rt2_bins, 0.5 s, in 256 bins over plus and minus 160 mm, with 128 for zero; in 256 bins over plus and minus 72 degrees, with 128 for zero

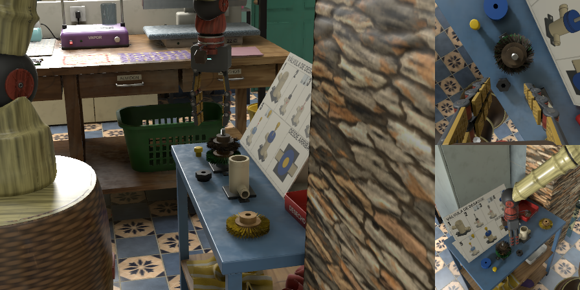R 458 388 156, 0 -1 -100, 91 -41 0, 56. Camera 229 -1057 588, 16 93 -33, 99 -17 -1

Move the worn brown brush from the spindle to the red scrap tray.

0 152 154 90 128 128 128 148
